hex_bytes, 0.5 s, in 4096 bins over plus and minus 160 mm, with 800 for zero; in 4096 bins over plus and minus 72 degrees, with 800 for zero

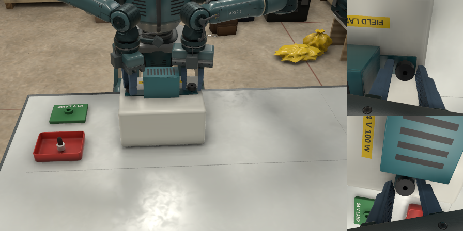R -122 643 1015, 0 100 0, 48 0 -88, 33. L 54 643 1026, 0 100 -1, 99 0 -12, 33. Base. Camera 790, 0 59 81, 100 0 0

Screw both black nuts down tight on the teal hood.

8027FD7FF7FB804170B3D8048027FC8017FD167B3D800800800
